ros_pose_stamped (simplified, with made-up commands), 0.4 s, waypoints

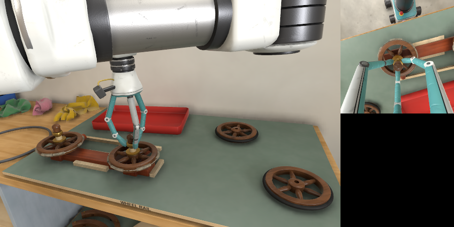R 412 -181 103, 0 0 -100, 70 71 0, 24, tips 0 -18 198, 19 10 199, -12 9 198. Base. Camera -73 -492 415, 86 34 -38, 35 -94 -6
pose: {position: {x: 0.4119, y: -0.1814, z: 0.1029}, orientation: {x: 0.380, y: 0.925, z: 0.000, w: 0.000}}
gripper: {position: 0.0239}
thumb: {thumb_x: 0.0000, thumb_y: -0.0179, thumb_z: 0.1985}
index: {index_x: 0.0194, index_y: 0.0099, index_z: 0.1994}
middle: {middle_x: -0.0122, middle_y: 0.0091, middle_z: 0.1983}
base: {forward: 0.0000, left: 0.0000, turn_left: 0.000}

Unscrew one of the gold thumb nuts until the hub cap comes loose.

pose: {position: {x: 0.4112, y: -0.1783, z: 0.1037}, orientation: {x: 0.682, y: 0.731, z: -0.001, w: -0.001}}
gripper: {position: 0.0300}
thumb: {thumb_x: 0.0000, thumb_y: -0.0214, thumb_z: 0.1990}
index: {index_x: 0.0227, index_y: 0.0116, index_z: 0.1995}
middle: {middle_x: -0.0155, middle_y: 0.0105, middle_z: 0.1987}
base: {forward: 0.0000, left: 0.0001, turn_left: 0.000}
